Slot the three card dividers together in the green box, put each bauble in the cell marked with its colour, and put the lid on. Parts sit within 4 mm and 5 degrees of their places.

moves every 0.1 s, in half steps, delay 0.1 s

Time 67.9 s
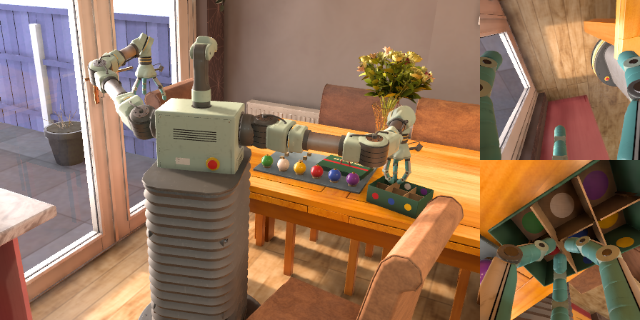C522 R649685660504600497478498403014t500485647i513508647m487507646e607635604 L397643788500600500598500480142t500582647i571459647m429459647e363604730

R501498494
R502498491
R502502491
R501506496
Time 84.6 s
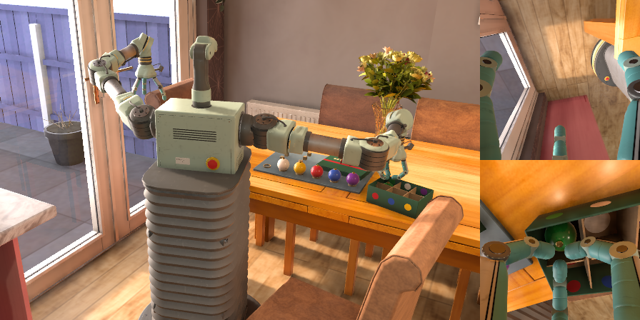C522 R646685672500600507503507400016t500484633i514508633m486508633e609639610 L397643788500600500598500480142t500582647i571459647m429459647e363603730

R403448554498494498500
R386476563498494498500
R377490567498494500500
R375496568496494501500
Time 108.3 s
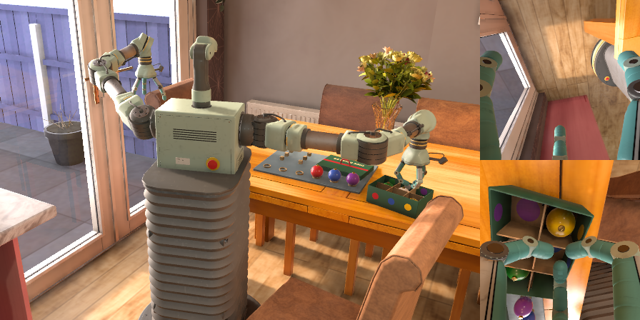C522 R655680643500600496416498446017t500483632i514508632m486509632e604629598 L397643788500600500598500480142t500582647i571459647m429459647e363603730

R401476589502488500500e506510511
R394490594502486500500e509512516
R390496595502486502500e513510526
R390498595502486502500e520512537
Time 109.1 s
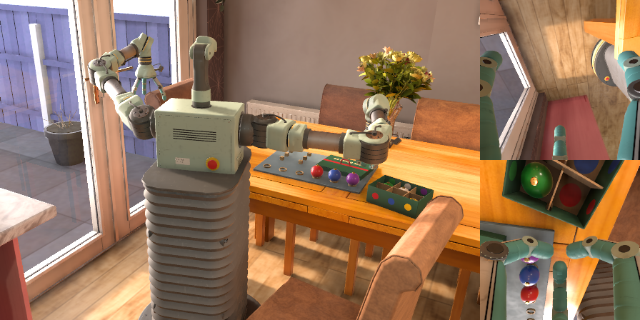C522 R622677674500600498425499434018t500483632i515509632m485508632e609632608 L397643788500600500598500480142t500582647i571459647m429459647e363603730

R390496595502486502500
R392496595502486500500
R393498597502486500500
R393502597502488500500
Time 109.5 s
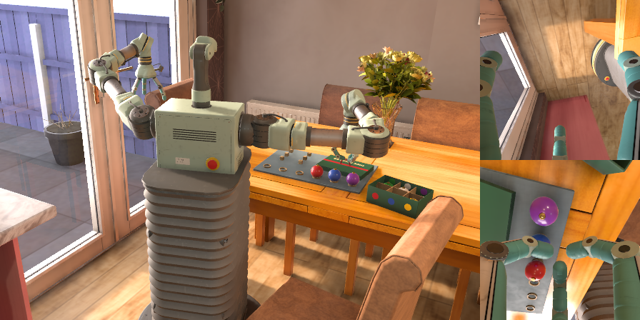C522 R605677690501600499430499429018t500483632i515509632m485508632e613632622 L397643788500600500598500480142t500582647i571459647m429459647e363603730

R394514592502488502500
R399528587502488502500
R416536572502488502500
R437538553
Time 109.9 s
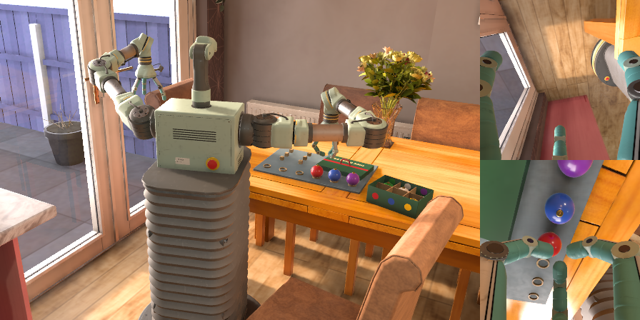C522 R589681705501600499435500424018t500483632i515509632m485508632e615631640 L397643788500600500598500480142t500582647i571459647m429459647e363603730

R461526530502494502500e499500547 Le505500505
hold
hold
hold
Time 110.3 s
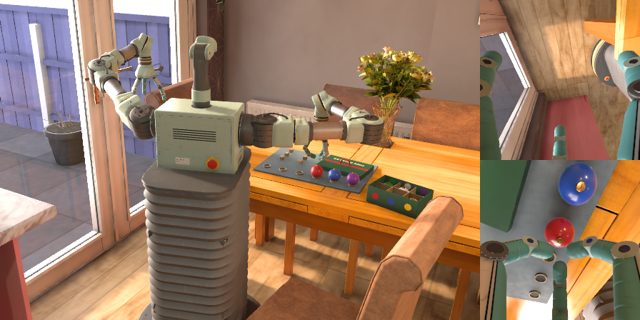C522 R584684709500600500437500423018t500483632i515509632m485508632e615631645 L397643788500600500598500480142t500582647i571459647m429459647e363603730

R500498498500500500500
hold
R500506500
R500518500
R500532500
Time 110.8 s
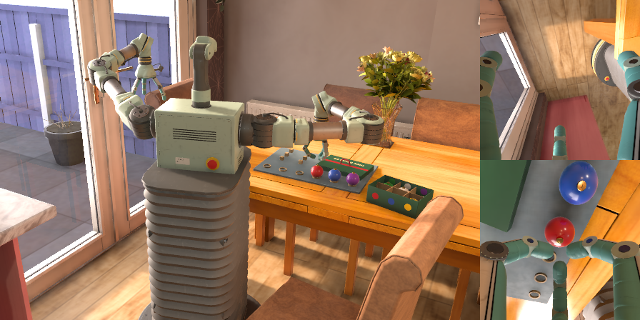C522 R584686709500600500437500423018t500483632i515509632m485508632e615632646 L397643788500600500598500480142t500582647i571459647m429459647e363603730

R500538498
R500536498
R500530498
R500520498
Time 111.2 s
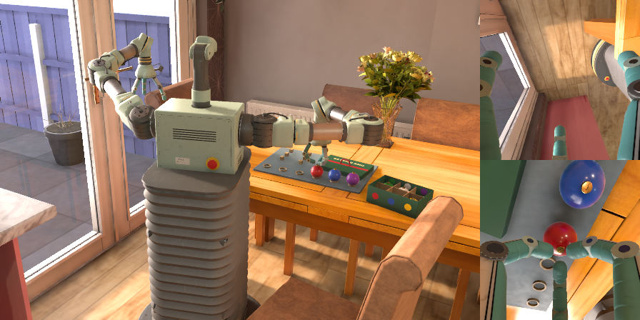C522 R584692709500600500437500423018t500483632i515509632m485508632e615633646 L397643788500600500598500480142t500582647i571459647m429459647e363603730

hold
R500504498
hold
Rt500505500i496498500m504498500
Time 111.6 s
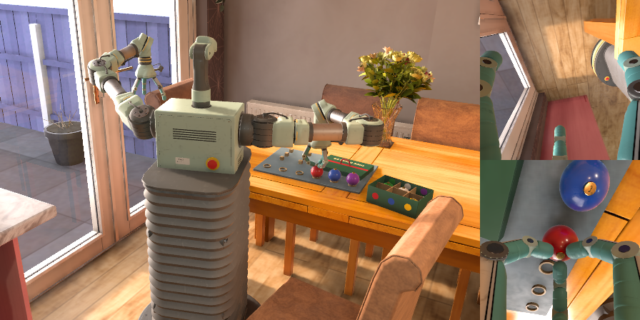C522 R584693709500600500437500423018t500483632i515509632m485508632e615634645 L397643788500600500598500480142t500582647i571459647m429459647e363603730

hold
Ri496498500m504498500
Rt500504500i496497500m504497500
Rt500504500i496497500m504498500
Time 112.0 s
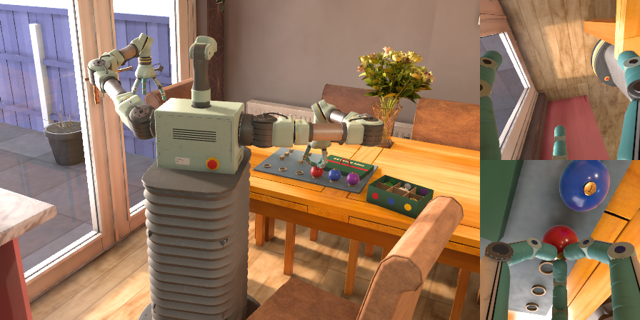C522 R584693709500600500437500423009t500488632i511506632m489506633e615633645 L397643788500600500598500480142t500582647i571459647m429459647e363603730

Rt500504500i496497500m504498500
Rt500500499i499500500m501500500
Rt500502498i497498497m503498497
Rt500503497i495497496m505497496
Rt500503498
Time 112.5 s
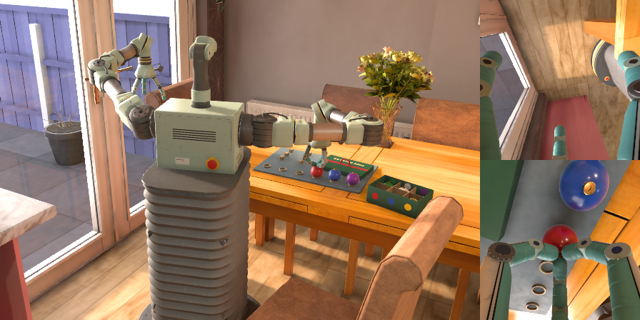C522 R584693709500600500437500423006t500489632i510506632m490505632e615633645 L397643788500600500598500480142t500582647i571459647m429459647e363603730

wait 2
R500482498
R500460498
R500424498
R505396493
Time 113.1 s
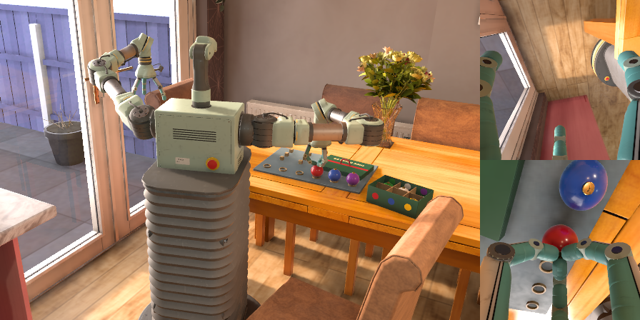C522 R584690709500600500437500423005t500489632i509505632m491505632e615632645 L397643788500600500598500480142t500582647i571459647m429459647e363603730

R524386475500498500500
R546392454500496502500
R572424431500492502500
R591456413501490504500
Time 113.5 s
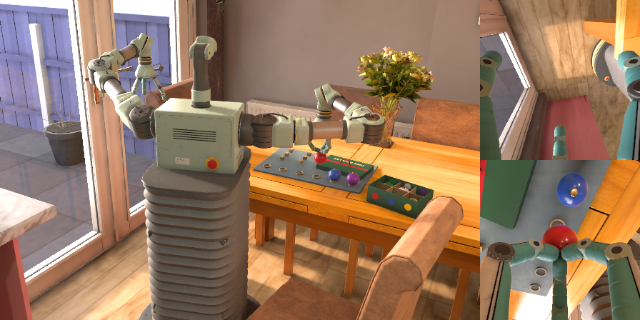C522 R589673705500600500438500422005t500489632i509505632m491505632e615629639 L397643788500600500598500480142t500582647i571459647m429459647e363603730

R603482402501490504500
R606492399499488504500
R608496399499488504500
R606498399498488502500e478514411
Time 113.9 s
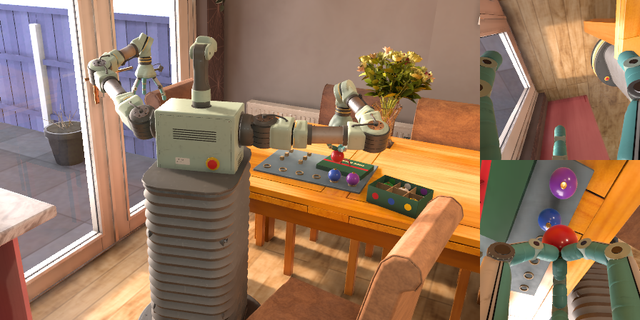C522 R605670690497600501442499418005t500489632i509505632m491505632e613632621 L397643788500600500598500480142t500582647i571459647m429459647e363603730

R606498399500488502500e476510419
R606500397500488502500e475498427 Le505500505
R604508400500488502500
R601518402498488502500
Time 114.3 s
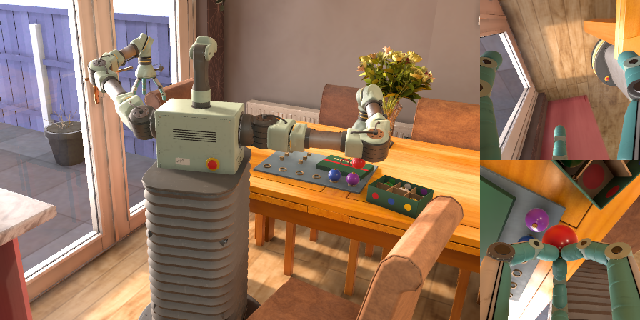C522 R622670674495600500448498415005t500489632i509505632m491505632e608632607 L397643788500600500598500480142t500582647i571459647m429459647e363603730

R584526418498490502500
R563526439500492502500
R537520462500494500500
hold
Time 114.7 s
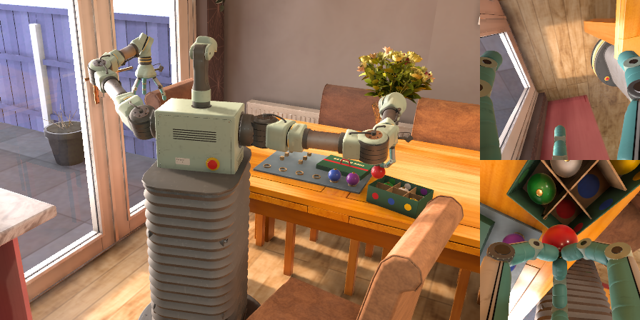C522 R636674662493600500453496412005t500489632i509505632m491505632e606631602 L397643788500600500598500480142t500582647i571459647m429459647e363603730

hold
hold
hold
R498514498
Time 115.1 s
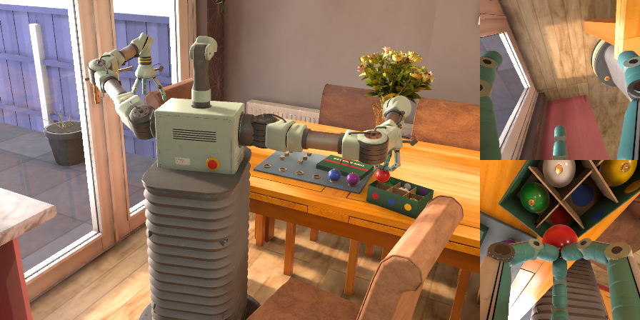C522 R637675660493600500454496412005t500489632i509505632m491505632e606631601 L397643788500600500598500480142t500582647i571459647m429459647e363603730

R496534499
R496556499
R498568498e498528498
R498568498e498532498
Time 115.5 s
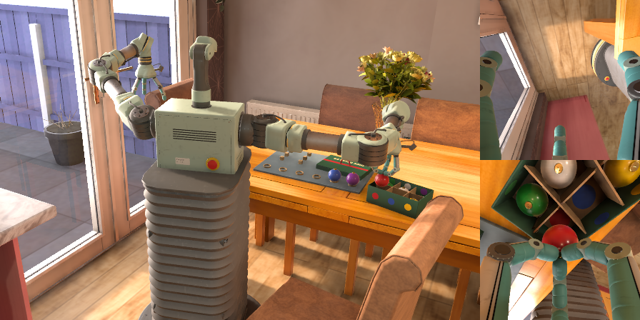C522 R637683660493600499454496412005t500489632i509505632m491505632e605634600 L397643788500600500598500480142t500582647i571459647m429459647e363603730

R498560500e500524502
R498546500e500514502
R498536498t500502499i497498498m503498498e500512502
R498520498t500501499i499499499m501499499
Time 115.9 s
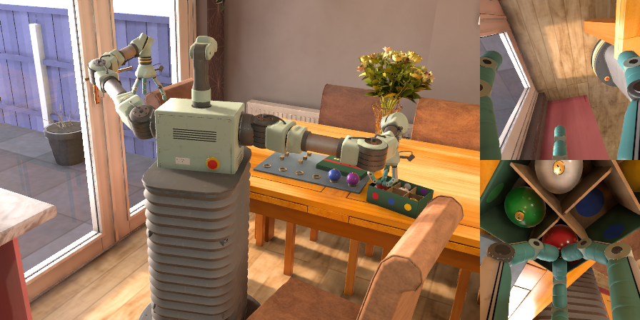C522 R637692660493600499453496412005t500489632i509505632m491505632e605637600 L397643788500600500598500480142t500582647i571459647m429459647e363603730

Rt500499500i501500500m499500500
Rt500497500i502501500m498501500
Ri503502500m497502500
hold
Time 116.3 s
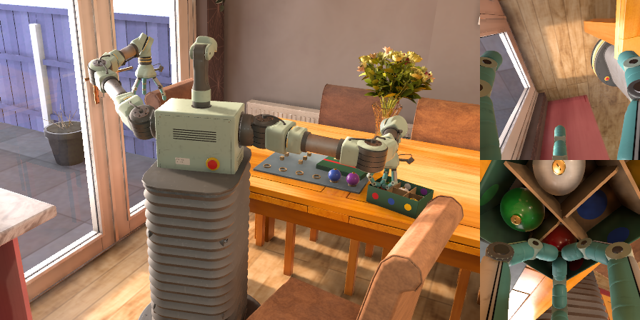C522 R637693660493600500453496412009t500487632i511506632m489506632e605638600 L397643788500600500598500480142t500582647i571459647m429459647e363603730

Rt500499500
hold
Rt500499500
hold
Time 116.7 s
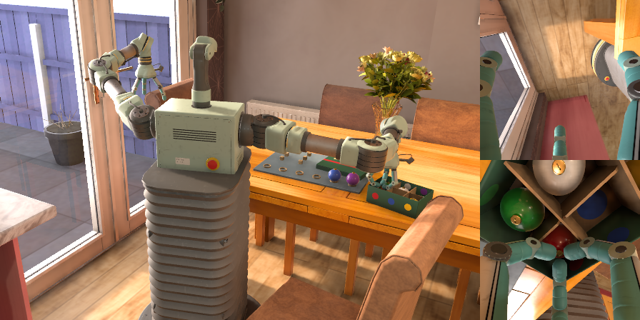C522 R637693660493600500453496412012t500486632i512507632m488507632e605638600 L397643788500600500598500480142t500582647i571459647m429459647e363603730

hold
hold
hold
hold
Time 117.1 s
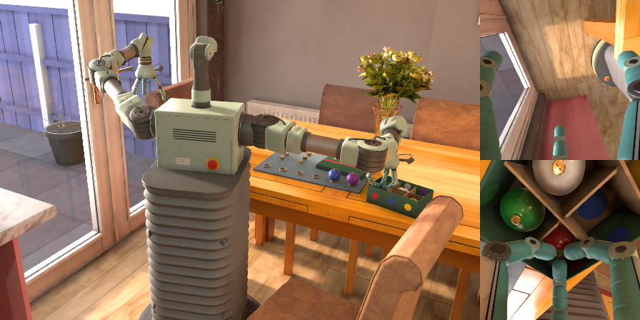C522 R637693660493600500453496412012t500486632i512507632m488507632e605638600 L397643788500600500598500480142t500582647i571459647m429459647e363603730

hold
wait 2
R498472498
R496446501t500497500i502501500m497502500
R484418513500502500500
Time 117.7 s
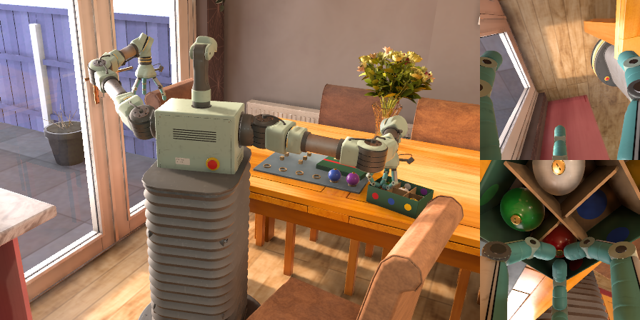C522 R637692660493600500453496412012t500486632i512507632m488507632e605637600 L397643788500600500598500480142t500582647i571459647m429459647e363603730

R469406531500504498500
R446422556500508498500
R426448578499512496500e522498549 Le502500502
R410474593499514496500
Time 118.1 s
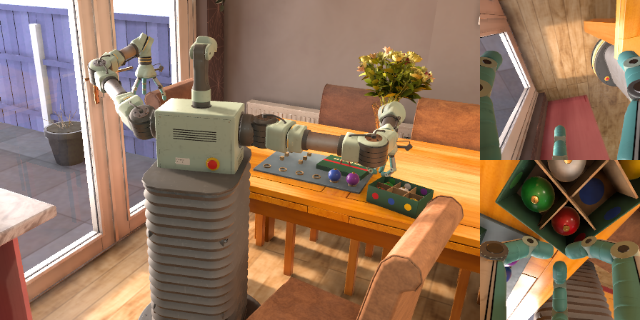C522 R632679666494600500451497413018t500483632i514508632m485508632e607633604 L397643788500600500598500480142t500582647i571459647m429459647e363603730

R404488601499514496500
R402496601501514496500
R402502601501514496500
R405514598501514494500
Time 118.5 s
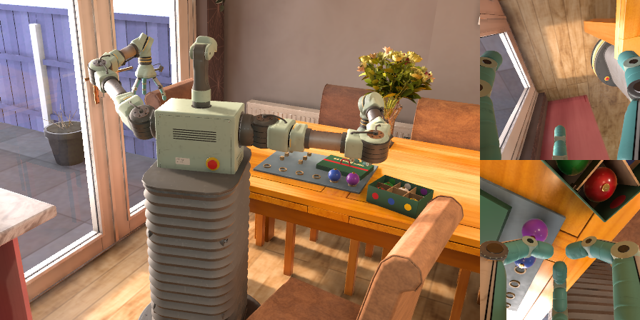C522 R617677682497600500444498417018t500483632i514508632m485509632e611633616 L397643788500600500598500480142t500582647i571459647m429459647e363603730

R410528591501514496500
R425536574499512496500
R444536556500510498500
R465524531
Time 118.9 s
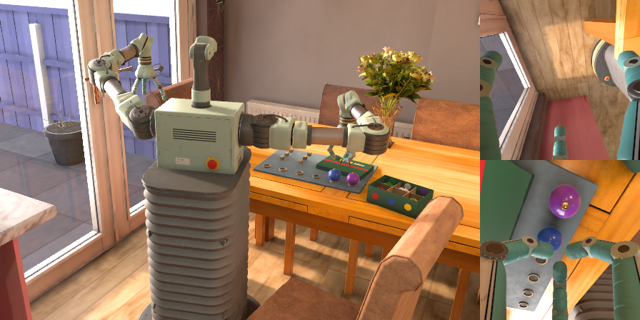C522 R604682697500600499438499421018t500483632i514508632m485509632e614632629 L397643788500600500598500480142t500582647i571459647m429459647e363603730

R482512514502504500500
R495504503
hold
hold
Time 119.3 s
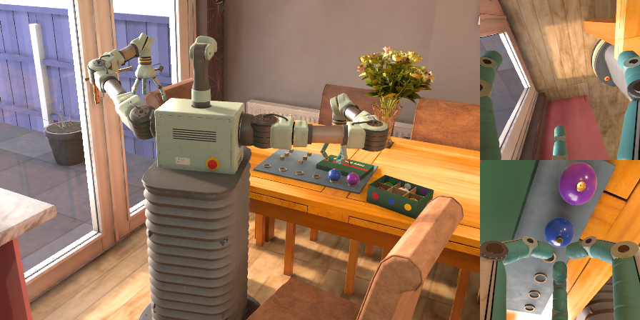C522 R601684700500600500437500423018t500483632i514508632m485509632e614632631 L397643788500600500598500480142t500582647i571459647m429459647e363603730

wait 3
R500496498
hold
hold
R500512498
R500526498
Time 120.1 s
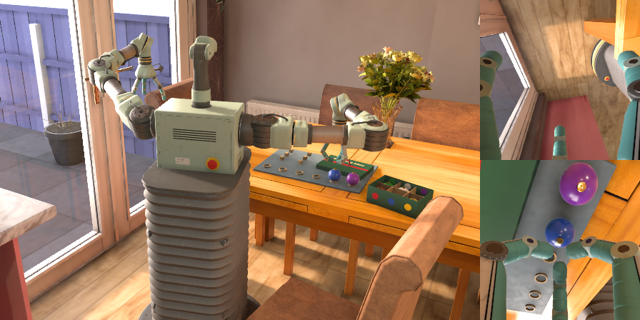C522 R601685700500600500437500423018t500483632i514508632m485509632e614632631 L397643788500600500598500480142t500582647i571459647m429459647e363603730

R500536498
R500538498
R498534498
R498526498
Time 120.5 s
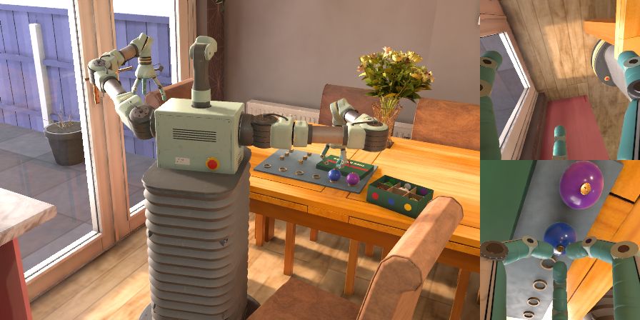C522 R601691700500600500437500423018t500483632i514508632m485509632e614633630 L397643788500600500598500480142t500582647i571459647m429459647e363603730

R498514498
hold
hold
Rt500504500i497498500m503498500
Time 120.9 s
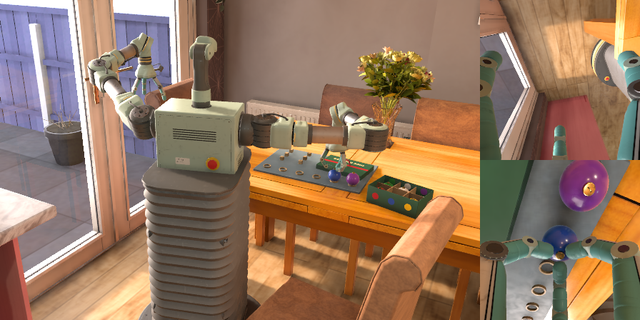C522 R601693700500600500437500423018t500483632i514508632m485509632e614633630 L397643788500600500598500480142t500582647i571459647m429459647e363603730

R500498498t500505500i496498500m504498500
hold
Rt500504500i496498500m504498500
Rt500504500i496498500m504498500
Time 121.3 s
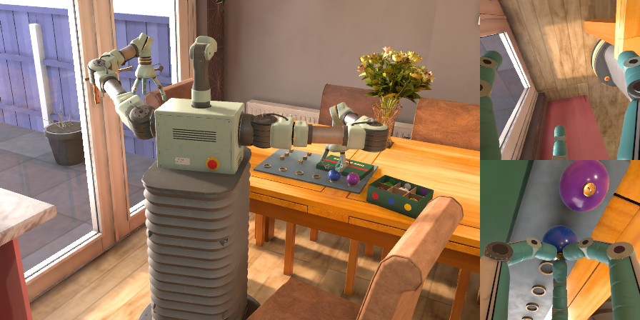C522 R601693700500600500437500423009t500488632i510506632m489507632e614633630 L397643788500600500598500480142t500582647i571459647m429459647e363603730

Ri496498500m504498500
Rt500499500i499500500m501500500
Rt500501498i497498497m503498497
Rt500502497i496498496m504498496
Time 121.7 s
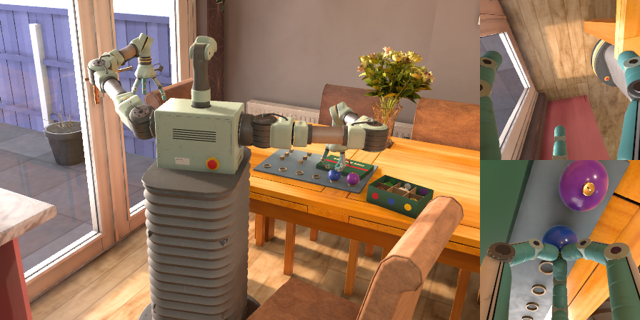C522 R601693700500600500437500423006t500489632i509505633m490506633e614633630 L397643788500600500598500480142t500582647i571459647m429459647e363603730

Rt500503498
Rt500503499
Ri496498498m504498498
hold
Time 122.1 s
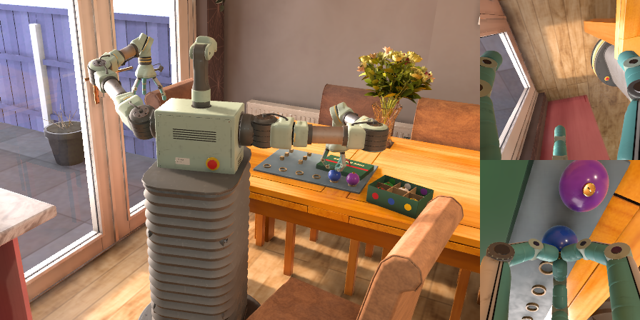C522 R601693700500600500437500423006t500489632i509505632m490506632e614633630 L397643788500600500598500480142t500582647i571459647m429459647e363603730

hold
R500482498
R500460498
R500426498
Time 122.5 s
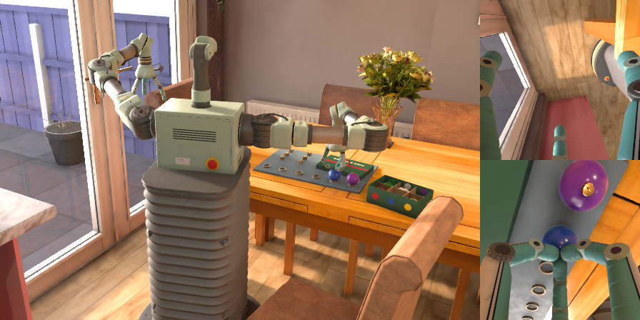C522 R601691700500600500437500423005t500490632i508505632m490506632e614633630 L397643788500600500598500480142t500582647i571459647m429459647e363603730

R503398493
R518388476
R538394454500502500500
R563422428
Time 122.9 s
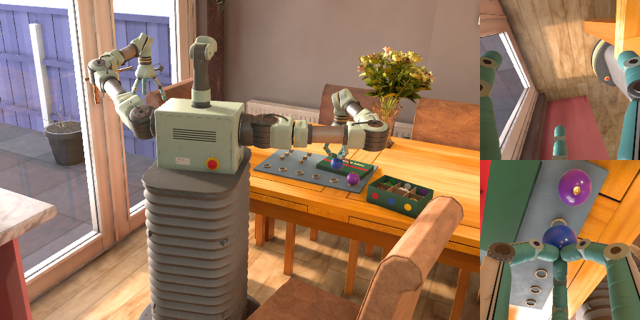C522 R604675697501600500437500423005t500490632i508505632m490506632e614631629 L397643788500600500598500480142t500582647i571459647m429459647e363603730

R580454411500504500500e486516429 Le505500505
R590480399
R593492396500504500500
R595498393498504500500e476498419 Le505500505
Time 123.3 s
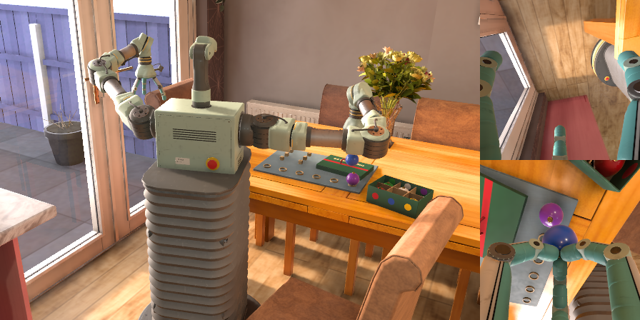C522 R618670682500600501435501424005t500490632i508505632m490506632e611634616 L397643788500600500598500480142t500582647i571459647m429459647e363603730

R597498393e473482424 Le505500505
R597498393e472470430
R597498395500502498500e471470438
R593506396500504498500e475476448
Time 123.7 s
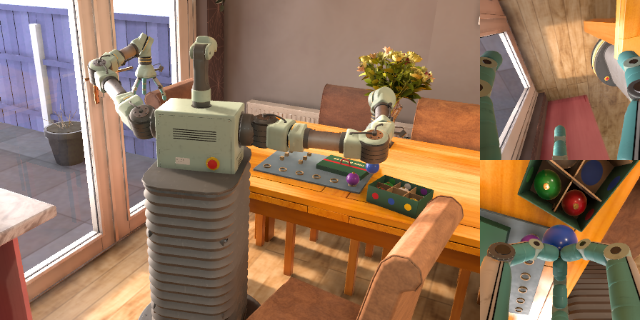C522 R633670666499600500434500425005t500490632i508505632m490506632e607631603 L397643788500600500598500480142t500582647i571459647m429459647e363603730

R590516400e480492459
R575524416500504498500
R557528436
R533520461
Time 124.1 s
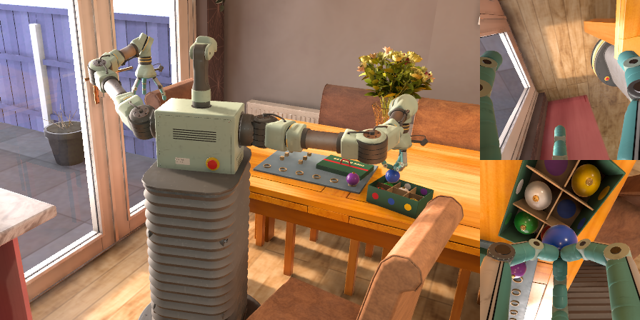C522 R647674651500600500432500426005t500490632i508505632m490506632e604630598 L397643788500600500598500480142t500582647i571459647m429459647e363603730

hold
hold
R499498496
hold
hold
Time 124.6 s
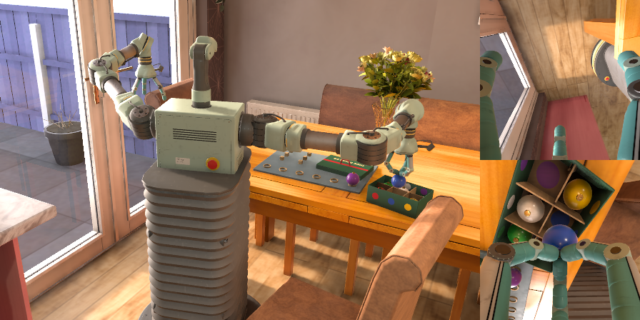C522 R649675649500600500432500427005t500490632i508505632m490506632e603630597 L397643788500600500598500480142t500582647i571459647m429459647e363603730

R498514498t500503498i497497498m504497497
R496534499
R496556499
R498570498
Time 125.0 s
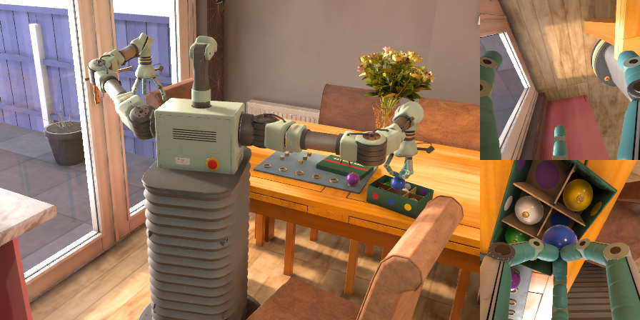C522 R649680649500600500432500427005t500490632i509505632m490506632e603632596 L397643788500600500598500480142t500582647i571459647m429459647e363603730

R498570498
R498564500e498528498
R498548500e500524502
R498534498t500502498i497498498m502497498e500518502
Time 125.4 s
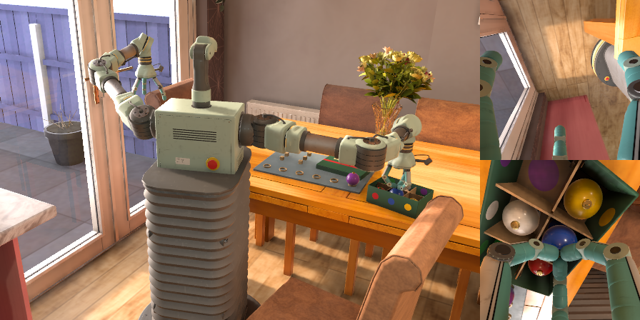C522 R649691649500600500432500427005t500489632i509505632m490506632e603636596 L397643788500600500598500480142t500582647i571459647m429459647e363603730

R498520498t500501499i499499499m501499499e500512502
Rt500499500i501500500m499500500
Rt500498500i502501500m498502500
Rt500497500i503502500m497502500
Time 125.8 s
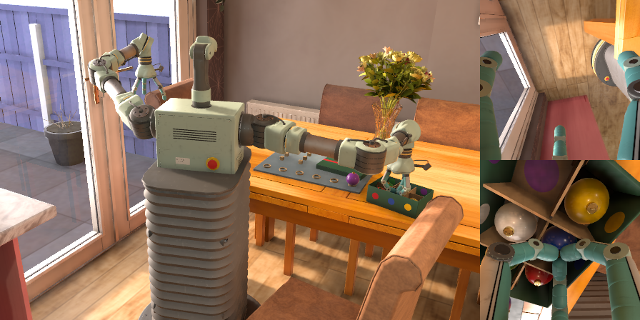C522 R649694649500600500432500427006t500489632i509505632m490506632e603637596 L397643788500600500598500480142t500582647i571459647m429459647e363603730

Ri504502500m498501500
Rt500498500i503502500
hold
hold
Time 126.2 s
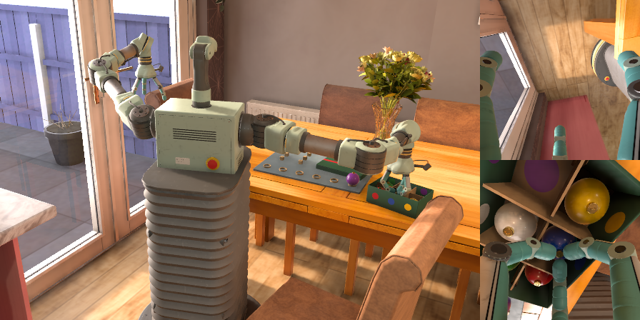C522 R649694649500600500432500427012t500486632i512507632m488507632e603638596 L397643788500600500598500480142t500582647i571459647m429459647e363603730

hold
hold
hold
hold
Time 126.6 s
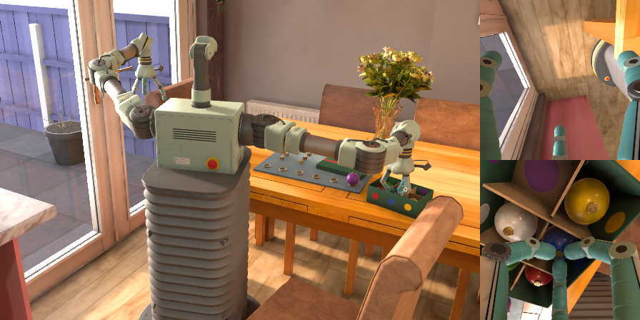C522 R649694649500600500432500427013t500486632i513507632m488507632e603638596 L397643788500600500598500480142t500582647i571459647m429459647e363603730

hold
hold
hold
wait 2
R498472498
